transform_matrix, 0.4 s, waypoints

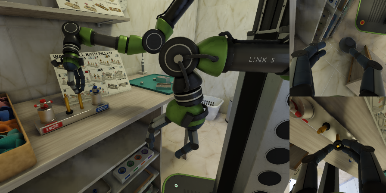R 612 18 130, -1 -1 -100, 26 -96 1, 19, tips 0 -18 145, 12 18 146, -12 18 146. L 209 221 52, 38 0 -93, -93 0 -38, 60, tips 0 39 145, 12 -38 146, -12 -38 146. Base. Camera 193 521 314, 21 -91 -36, -98 -22 -2
right matrix: 0.964 0.265 -0.007 0.612 0.265 -0.964 -0.010 0.018 -0.009 0.008 -1.000 0.130; gripper: 0.019; thumb: 0.000 -0.018 0.145; index: 0.012 0.018 0.146; middle: -0.012 0.018 0.146
left matrix: -0.004 -0.927 0.375 0.209 -1.000 0.002 -0.005 0.221 0.004 -0.375 -0.927 0.052; gripper: 0.060; thumb: 0.000 0.039 0.145; index: 0.012 -0.038 0.146; middle: -0.012 -0.038 0.146
base: 0.000 0.000 0.000

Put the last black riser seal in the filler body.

right matrix: 0.964 0.264 -0.007 0.612 0.264 -0.964 -0.010 0.019 -0.009 0.008 -1.000 0.117; gripper: 0.005; thumb: 0.000 -0.012 0.143; index: 0.012 0.013 0.144; middle: -0.012 0.012 0.144
left matrix: -0.004 -0.927 0.375 0.210 -1.000 0.003 -0.004 0.221 0.002 -0.375 -0.927 0.052; index: 0.012 -0.039 0.147; middle: -0.012 -0.039 0.147
